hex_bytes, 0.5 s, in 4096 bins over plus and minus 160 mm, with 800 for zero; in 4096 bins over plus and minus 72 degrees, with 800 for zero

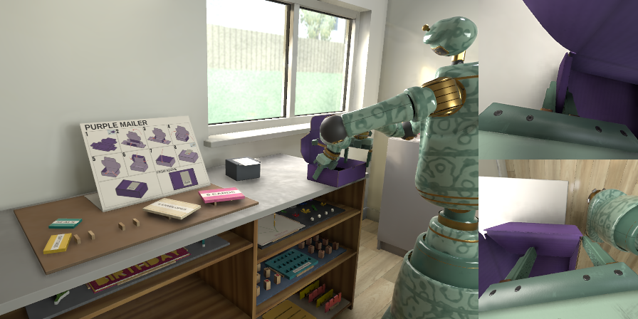R 555 370 1488, -5 100 2, 84 5 -54, 90. L 351 412 1400, -32 88 36, 75 0 67, 9. Base. Camera 440, 0 23 97, 100 -1 0

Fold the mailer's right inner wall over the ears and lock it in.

7B78A79537C084589C183800800800800800800FED800800800
